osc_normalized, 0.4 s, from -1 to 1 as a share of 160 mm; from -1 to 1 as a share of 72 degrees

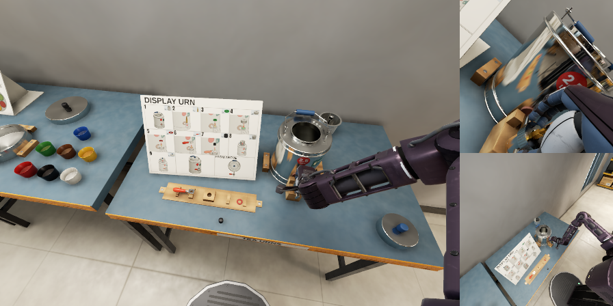R 490 -163 97, 12 -7 -99, 98 -12 13, 37, tips 13 14 105, 20 64 106, 5 64 105, -8 34 51, -18 33 46. Base. Camera 126 10 675, 62 10 -78, 15 -99 0

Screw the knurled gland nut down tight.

[0.000, 0.005, 0.005, -0.011, 0.015, 0.663, 0.10, 0.000, 0.000, 0.000, 0.000, 0.000, 0.000, 0.000, 0.000, 0.000, 0.000, 0.001, 0.009, 0.000, 0.000, 0.000, 0.000, 0.000, 0.000]
